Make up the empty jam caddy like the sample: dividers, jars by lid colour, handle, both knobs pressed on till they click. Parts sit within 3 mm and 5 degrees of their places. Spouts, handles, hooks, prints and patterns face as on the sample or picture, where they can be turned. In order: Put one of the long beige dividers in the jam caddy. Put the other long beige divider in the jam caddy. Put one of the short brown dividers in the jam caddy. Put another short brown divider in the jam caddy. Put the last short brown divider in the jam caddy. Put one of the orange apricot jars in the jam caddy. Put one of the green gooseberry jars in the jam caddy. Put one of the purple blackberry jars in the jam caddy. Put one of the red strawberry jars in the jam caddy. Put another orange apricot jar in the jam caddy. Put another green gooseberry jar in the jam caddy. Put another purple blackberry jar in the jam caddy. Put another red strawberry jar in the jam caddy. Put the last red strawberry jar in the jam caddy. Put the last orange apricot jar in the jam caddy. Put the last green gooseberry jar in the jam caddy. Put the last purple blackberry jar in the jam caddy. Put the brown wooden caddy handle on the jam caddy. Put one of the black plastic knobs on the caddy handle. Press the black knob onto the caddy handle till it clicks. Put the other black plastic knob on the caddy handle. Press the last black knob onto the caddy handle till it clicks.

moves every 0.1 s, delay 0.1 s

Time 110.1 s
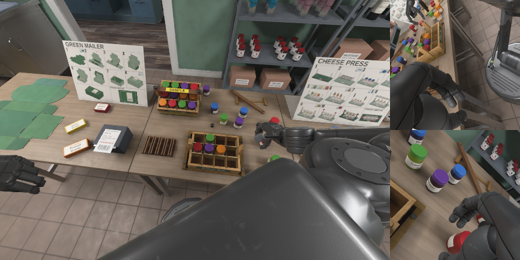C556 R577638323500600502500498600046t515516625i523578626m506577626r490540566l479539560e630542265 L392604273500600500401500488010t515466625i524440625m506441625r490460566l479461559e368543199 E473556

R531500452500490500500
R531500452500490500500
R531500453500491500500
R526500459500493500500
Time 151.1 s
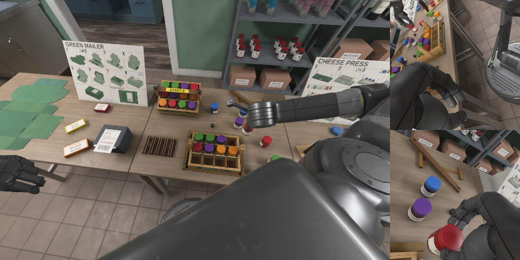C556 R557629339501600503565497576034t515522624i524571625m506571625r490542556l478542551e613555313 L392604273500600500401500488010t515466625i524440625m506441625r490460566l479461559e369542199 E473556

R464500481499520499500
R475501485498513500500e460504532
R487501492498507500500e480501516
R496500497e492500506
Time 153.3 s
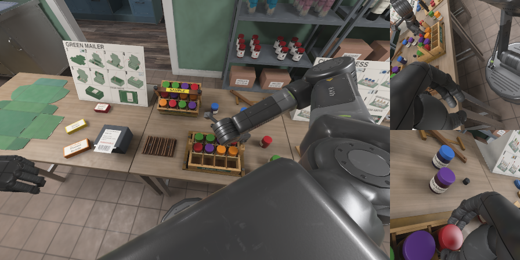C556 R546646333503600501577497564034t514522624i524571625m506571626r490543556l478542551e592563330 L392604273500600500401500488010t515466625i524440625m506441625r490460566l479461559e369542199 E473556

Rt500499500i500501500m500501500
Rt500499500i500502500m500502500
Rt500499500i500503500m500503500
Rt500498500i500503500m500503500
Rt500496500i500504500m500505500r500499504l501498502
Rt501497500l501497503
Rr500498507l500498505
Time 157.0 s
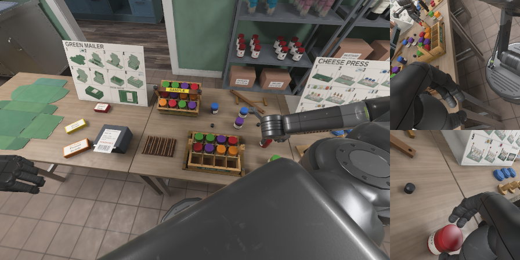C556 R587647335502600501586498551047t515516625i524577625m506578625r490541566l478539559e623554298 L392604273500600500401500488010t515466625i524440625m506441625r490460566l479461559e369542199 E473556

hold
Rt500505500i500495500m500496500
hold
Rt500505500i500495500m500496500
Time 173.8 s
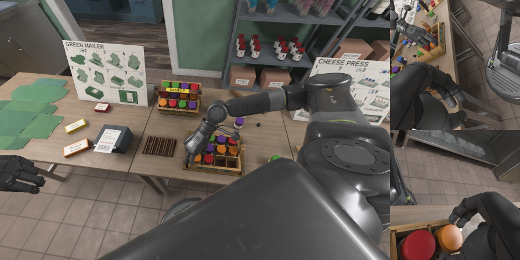C556 R505643312498600499427497432046t515516624i524578625m506577625r490541564l479539558e595570327 L392604273500600500401500488010t515466625i524440625m506441625r490460566l479461559e369542199 E473556

R542488488499497500500
R553495485499495500500r500500501
R556498484500494500500
R556499486500493500500
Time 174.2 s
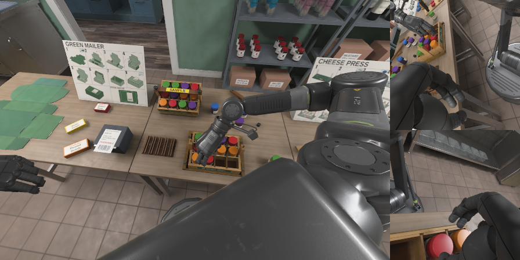C556 R519638308498600498429497429046t515516624i524578625m506577625r490541566l478539559e606565319 L392604273500600500401500488010t515466625i524440625m506441625r490460566l479461559e369542199 E473556

R557500488500492499500
R556500493500491499500
R556500496499491499500
R558500501499491500500
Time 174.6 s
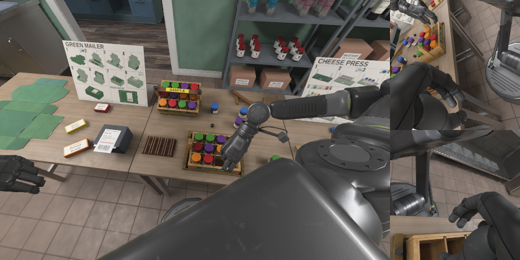C556 R544638303498600499439498421046t515516624i524578625m506577625r490540566l478539559e621553301 L392604273500600500401500488010t515466625i524440625m506441625r490460566l479461559e369542199 E473556

R558500505500492500500
R556500508500492499500e512486473
R555500511500491499500
R554500513500492499500
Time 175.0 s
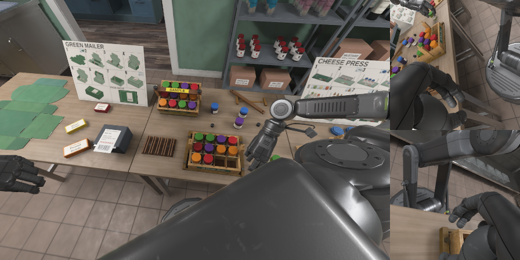C556 R565638305498600498447497415046t515516624i524578625m506577625r490540566l478539559e625547292 L392604273500600500401500488010t515466625i524440625m506441625r490460566l479461559e369542199 E473556

R551499513499493499500
R541499511500495499500
R528500508500497500500
R514500504
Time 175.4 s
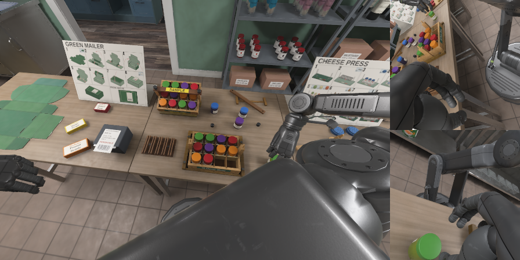C556 R586638309498600498455497411046t515516624i524578625m506577625r490540566l478539559e627543285 L392604273500600500401500488010t515466625i524440625m506441625r490460566l479461559e368542199 E473556

hold
hold
hold
hold
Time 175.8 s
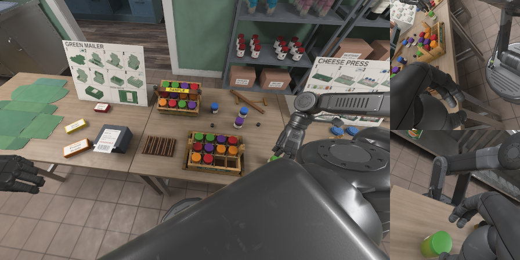C556 R590638310498600497456497410046t515516624i524578625m506577625r490540566l478539559e627543285 L392604273500600500401500488010t515466625i524440625m506441625r490460566l479461559e368542199 E473556

hold
R498499502
hold
hold
hold
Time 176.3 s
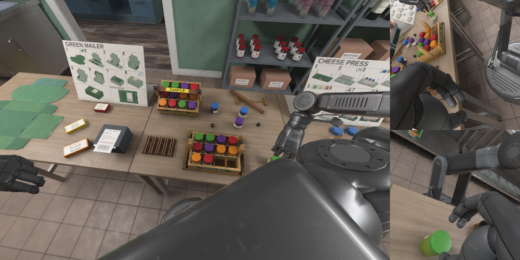C556 R589638310498600498456497410046t515516624i524578625m506577625r490540566l478539559e627543285 L392604273500600500401500488010t515466625i524440625m506441625r490460566l479461559e368542199 E473556

R499509500
R499518500
R500521500
R500518501
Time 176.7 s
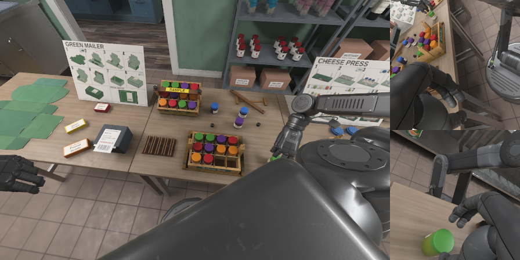C556 R589643310498600498456497410046t515516624i524578625m506577625r490540566l478539559e626545289 L392604273500600500401500488010t515466625i524440625m506441625r490460566l479461559e369542199 E473556

R500511500
hold
R499499500
hold
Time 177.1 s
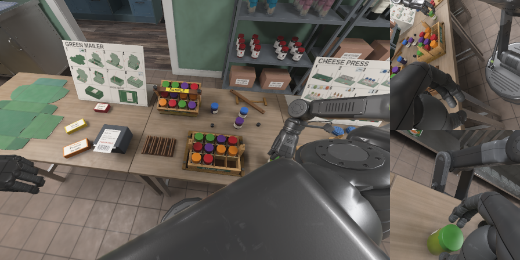C556 R589647310498600497456497410046t515516624i524578625m506577625r490540566l478539559e626546290 L392604273500600500401500488010t515466625i524440625m506441625r490460566l479461559e368542199 E473556

hold
Rt500505500i500495500m500495500
hold
Rt500505500i500495500m500495500
Rt500499500i500495500m500495500
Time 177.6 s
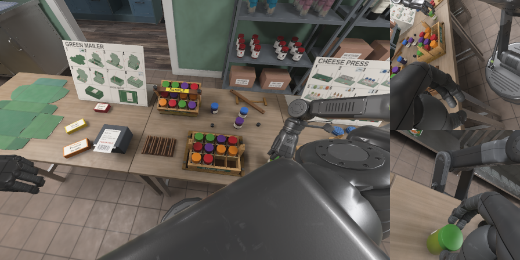C556 R589647310498600498456497410038t515520624i524573625m506573625r490540566l478539559e626546290 L392604273500600500401500488010t515466625i524440625m506441625r490460566l479461559e368542199 E473556

Ri500495500m500495500
Rt500501500i499499500m500499500
Rt501510498i499499499m500499499r500500499l501500499
Rt501518497i499497499m500497498r500500497l501500497
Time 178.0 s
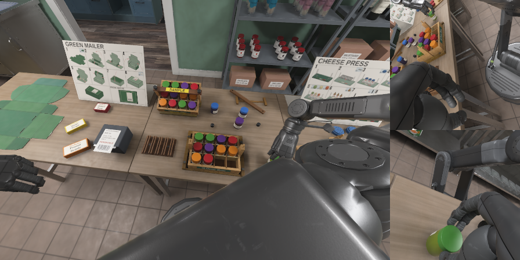C556 R589647310498600498456497410037t515518624i524570626m506570625r490540566l478539559e626546290 L392604273500600500401500488010t515466625i524440625m506441625r490460566l479461559e369542199 E473556

Rt502520496i499493498m500494497
Rt501516496i499491498m500492497r500500497
R500492500t501516497i499490498m500491498r500500497l501501498
R500481500500498499500m500491498l501501498
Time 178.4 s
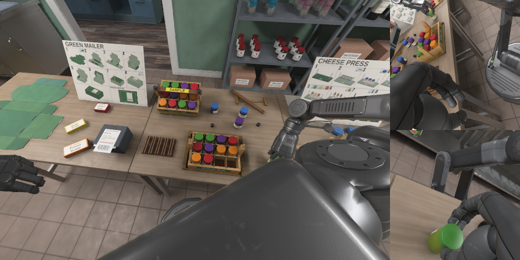C556 R589646310498600498456497410034t515522624i524571625m506571625r490540562l479539556e626546290 L392604273500600500401500488010t515466625i524440625m506441625r490460566l479461559e368542199 E473556

R497466500500493499500r500500497l500500498
R493452500500486500500t501517496r500500497l500500498
R482449500500482500500
R467456500500480500500r500501497l500501498
